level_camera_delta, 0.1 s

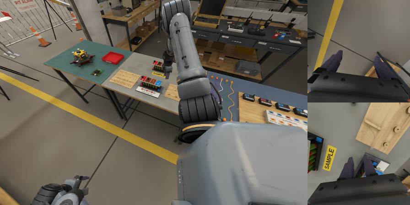R 111 608 702, 0 100 0, 21 0 -98, 31. L -375 695 -71, 0 100 0, -8 0 -100, 94. Base. Head -85 55. Camera 715, 0 82 57, 100 0 0

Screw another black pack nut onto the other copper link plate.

R549514506500486500500 L500500500 B500500500 E500500
